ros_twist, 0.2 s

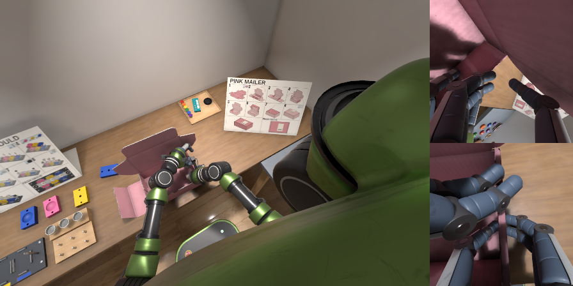R 426 -122 40, 53 -2 -85, -4 -100 0, 7, tips 0 -11 147, 12 13 144, -12 13 144. L 482 -139 112, 26 -56 -79, 64 -51 57, 23, tips 0 21 145, 12 -18 146, -12 -20 147. Base. Camera 88 -35 914, 42 -26 -87, -52 -85 0

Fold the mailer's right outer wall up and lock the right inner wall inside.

right_twist: {linear: {x: -0.002, y: 0.001, z: 0.001}, angular: {x: 0.00, y: 0.00, z: 0.00}}
right_gripper: {position: 0.000}
right_thumb: {thumb_x: 0.000, thumb_y: -0.004, thumb_z: 0.005}
right_index: {index_x: 0.000, index_y: 0.000, index_z: 0.000}
right_middle: {middle_x: 0.000, middle_y: 0.000, middle_z: 0.000}
left_twist: {linear: {x: -0.003, y: -0.001, z: -0.022}, angular: {x: 0.00, y: 0.00, z: 0.00}}
left_gripper: {position: 0.024}
left_thumb: {thumb_x: 0.000, thumb_y: 0.000, thumb_z: 0.000}
left_index: {index_x: 0.000, index_y: 0.000, index_z: 0.000}
left_middle: {middle_x: 0.000, middle_y: 0.000, middle_z: 0.000}
cmd_vel: {linear: {x: 0.000, y: 0.000}, angular: {z: 0.00}}
